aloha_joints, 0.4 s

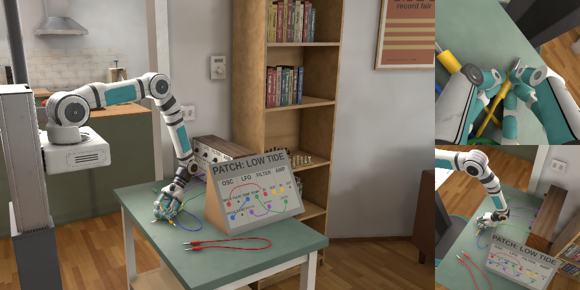R joints -12 75 88 -4 61 -73, 393 56 20, -66 -21 -72, -7 97 -22, 16, tips 0 -17 146, 15 -5 146, 10 13 146, -6 15 147, -13 -10 147. Torso joints 796. Base. Camera -113 -1311 735, 48 83 -27, 86 -50 -1
[-0.215, 1.305, 1.535, -0.076, 1.061, -1.281, 0.10, 0.000, -0.017, 0.146, 0.015, -0.005, 0.146, 0.010, 0.013, 0.146, -0.006, 0.015, 0.147, -0.013, -0.010, 0.147, 0.796, 0.000, 0.000, 0.000]

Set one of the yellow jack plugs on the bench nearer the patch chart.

[-0.212, 1.305, 1.541, -0.075, 1.067, -1.286, 0.10, 0.000, -0.016, 0.146, 0.015, -0.005, 0.146, 0.010, 0.013, 0.146, -0.012, 0.009, 0.146, -0.016, -0.002, 0.146, 0.795, 0.000, 0.000, 0.000]
